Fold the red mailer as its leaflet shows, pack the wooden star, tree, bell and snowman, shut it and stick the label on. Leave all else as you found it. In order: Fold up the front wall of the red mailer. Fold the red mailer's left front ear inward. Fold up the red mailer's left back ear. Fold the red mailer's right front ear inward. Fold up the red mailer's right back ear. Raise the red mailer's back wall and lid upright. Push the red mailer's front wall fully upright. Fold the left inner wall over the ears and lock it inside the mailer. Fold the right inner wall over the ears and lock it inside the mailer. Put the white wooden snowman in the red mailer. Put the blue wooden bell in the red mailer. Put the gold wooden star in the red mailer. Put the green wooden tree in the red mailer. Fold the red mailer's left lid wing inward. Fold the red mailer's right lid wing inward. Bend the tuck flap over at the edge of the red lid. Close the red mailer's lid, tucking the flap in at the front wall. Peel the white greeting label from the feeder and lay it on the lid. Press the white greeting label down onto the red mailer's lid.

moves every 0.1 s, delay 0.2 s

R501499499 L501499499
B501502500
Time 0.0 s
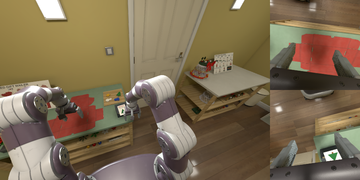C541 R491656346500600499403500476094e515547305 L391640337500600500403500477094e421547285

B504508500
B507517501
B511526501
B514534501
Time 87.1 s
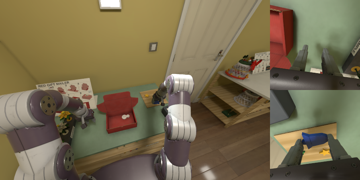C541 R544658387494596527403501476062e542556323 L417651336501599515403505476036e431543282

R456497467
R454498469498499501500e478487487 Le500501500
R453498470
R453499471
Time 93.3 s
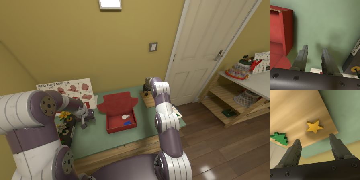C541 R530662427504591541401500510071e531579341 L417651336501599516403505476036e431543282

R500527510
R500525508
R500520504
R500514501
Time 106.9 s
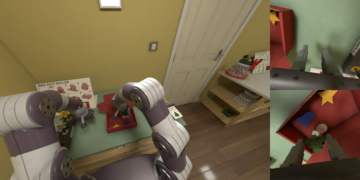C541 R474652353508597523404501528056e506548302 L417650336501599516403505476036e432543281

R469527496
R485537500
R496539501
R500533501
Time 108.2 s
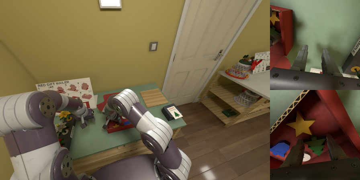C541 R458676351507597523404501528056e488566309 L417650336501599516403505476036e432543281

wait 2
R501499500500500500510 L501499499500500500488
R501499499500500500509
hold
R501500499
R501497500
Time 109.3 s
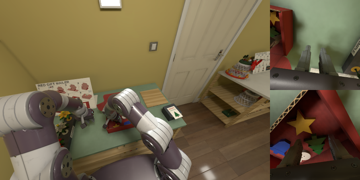C541 R458673351507597523404501528065e489565308 L417650336501599515403505476024e432543281

R522466505498484499500
R537483512498484499500 L500499502
R545495517498485500500 L499497513502500499500
R547499518498485500500 L498495526503500497500
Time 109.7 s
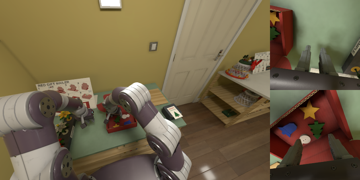C541 R464656353502597522400500509065e501552304 L417650336501599516403505476024e432543282

R548501517498485500500 L496494536504499496500
R546502517499486499500 L494494541506499495500
R539510515499489499500 L493495543506499495500
R530518513499491499500 L493496542506499495500
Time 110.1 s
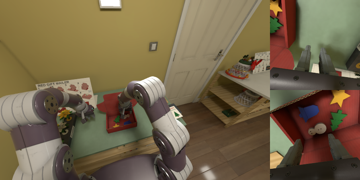C541 R481656359497598520401499489065e510550307 L416648346505598519403509476024e430546286

R516526510 L493498538506499495500
R505528506 L494498532505499496500
R500519502 L496498518
R500506500501500500500 L499498505502500499500
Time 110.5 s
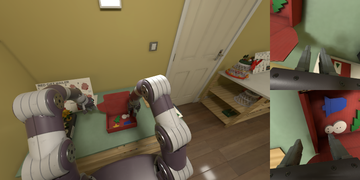C541 R493663365495598518403499476065e515553314 L413647363512596526405518476024e425552294

hold
hold
hold
hold
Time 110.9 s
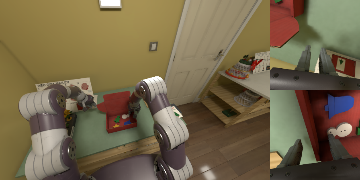C541 R493668365495598518403500476065e514556316 L412647368514595529405521476024e424554296

L501499500
R500499499
hold
L501499499
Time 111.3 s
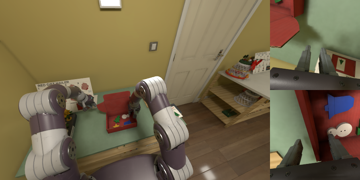C541 R493668365495598518403500476065e513556316 L412647368514595529405521476024e424554296

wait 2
R500499499500499500460
R500499499499499500460 L502499499
R500499499499500500460 L512499499
R501499499500500500481 L522499499500500501500
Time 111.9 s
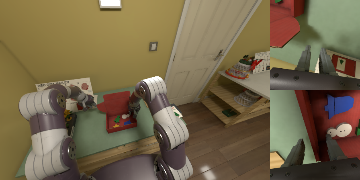C541 R493668365495598518403500475038e513556316 L412647368514595529405521476024e424554297

R501499499 L523498495
L518497489
R500502499 L510498482501500500500
R500505499 L504499477
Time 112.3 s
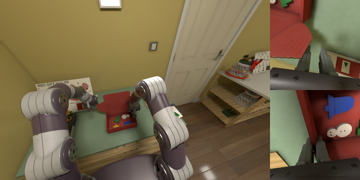C541 R493668365495598517403500475013e513556316 L420647367513595529405520476024e428553296

R500506499 L507499473
L514499473
L521499476500500501500
L526498480500500503500
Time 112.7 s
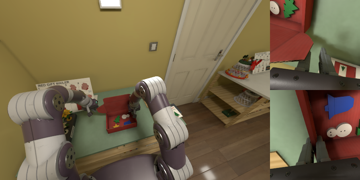C541 R493668366495598518403500475013e513556317 L424646356513594530405520476024e431547288

R501506499500501500500 L530498487500500503500
L533499495500500503500
L532499503501500504500
L530499510501500504500
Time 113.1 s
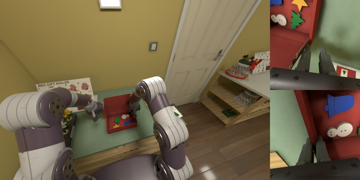C541 R493668366495598518403500475013e513556317 L434646351509595531404517476024e436544284

R500506499 L528500518501501503500
L521499526501500503500
L512499530
L505500529
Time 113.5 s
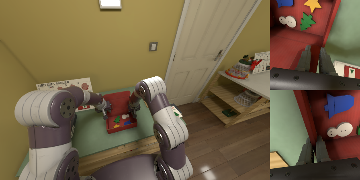C541 R493668366495598518403500475013e513556317 L446646356503595532404511476024e443544286

L500500518501501500500
L499499505
L501500487498500501500
L502501471494500501500
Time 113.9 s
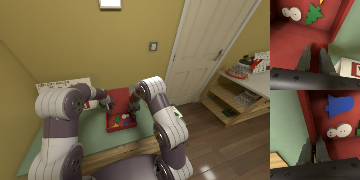C541 R493668366495598518403499476013e513556317 L448646365502595532403510476024e445548292

L502502460492500501500
L502503454490500502500
L499506451489500502500
L496508451489501502500
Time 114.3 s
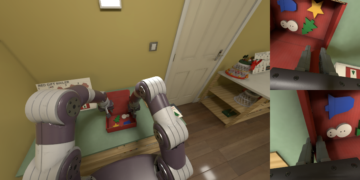C541 R493668366495598518403500476013e513556317 L448647353501597525403507475024e445545288

L493508455490501501500
L493507463492500501500
L496504478495500501500
L499501491
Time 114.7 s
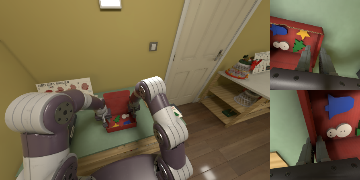C541 R493668366495598518403500476013e513556317 L446650334499599511403501476024e445542281

hold
L500500500499500500500
hold
hold
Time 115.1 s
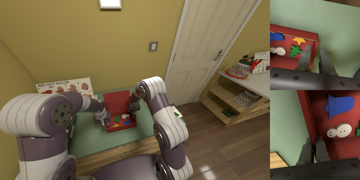C541 R493668366495598518403500476013e513556317 L445650330498600508403500476024e444541279

R500500500500500500500 L501499499
hold
hold
hold
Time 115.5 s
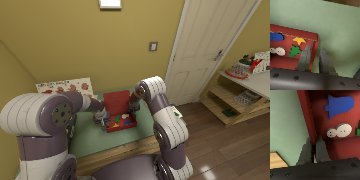C541 R493668366495598518403500476013e513556317 L445650330498600508403500476024e444541279

R501500499500500500511 L496507509501501500516
R501498498 L492517519502501500500
R501488498 L492525520
R502476497 L495529515501501500500
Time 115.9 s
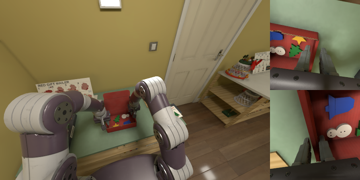C541 R493668366495598518403499476024e513556317 L444652333498600508403500477039e444542281

R507465498501501501500 L497529509
R515462502501502502500 L498526504
R528470508500501504500 L499516501
R539481515500500506500 L500506500
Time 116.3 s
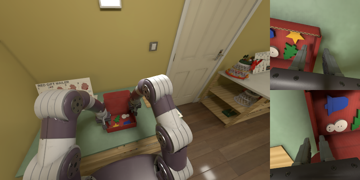C541 R495657365494598519403499477024e516551312 L442665338498600509403500478040e443549292

R541487521500500507500
R536488526500501507500
R519491534500501507500
R502495541501500507500
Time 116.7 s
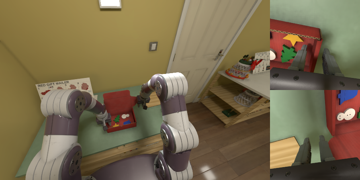C541 R510649373485597519403489477024e526547310 L442668338498600509403500478040e443552295

R492498541501500506500
R490498534501501504500
R493498520501501502500
R497499506501500501500 L500499499
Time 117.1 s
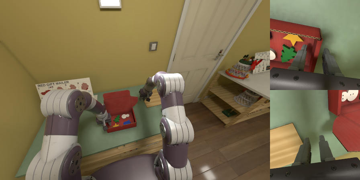C541 R511647389476595518405480478024e530553319 L442668338498600509403500478040e443552295

hold
hold
hold
hold
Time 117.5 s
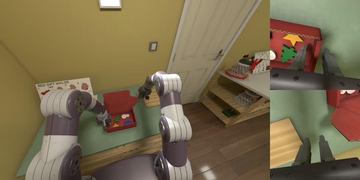C541 R510647392474595519405479478024e530555322 L442667338498600509403500478040e443552295

R499499499
hold
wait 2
L500499499501500501467
R498499498
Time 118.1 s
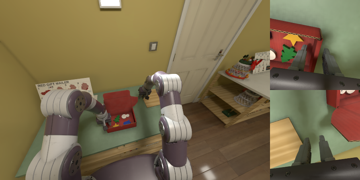C541 R509647392475595519405479478024e530555322 L442668338498600509403500478040e443552295

R488499495
R479499492
R481499488
R490498484 L499500499
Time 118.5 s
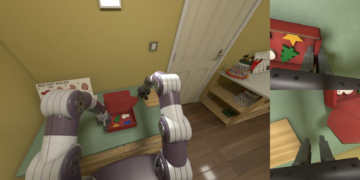C541 R505647391475595519405479478024e528555321 L442667338497599510403500478013e443552294

R501498481 L500503499
R507498478 L500506499
R505497473
R500497469500500499500
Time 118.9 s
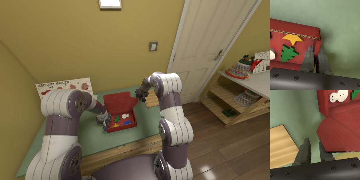C541 R503647385475595520405479478024e527552318 L442668339497599510403500478013e443552295

R492497468501500499500 L499506499500499500500
R486498470502500498500
R479498474502500498500
R474498479502500497500
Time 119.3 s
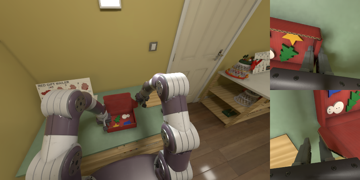C541 R502646373476595521405480478023e527547310 L442668339497599511402500478013e443552295

R470498487502500497500
R468499495502500497500
R467500504502500497500
R469500514502500498500
